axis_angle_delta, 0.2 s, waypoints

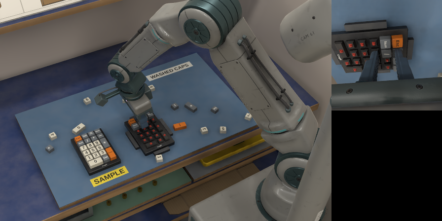R 493 165 56, 0 -19 -98, 100 -3 1, 27. Camera -366 642 1104, 58 -38 -72, -52 -85 3

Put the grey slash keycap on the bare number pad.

position: 0.0 0.0 0.1; rotation: 0.41 0.12 -0.90 0.3; gripper: 2.2
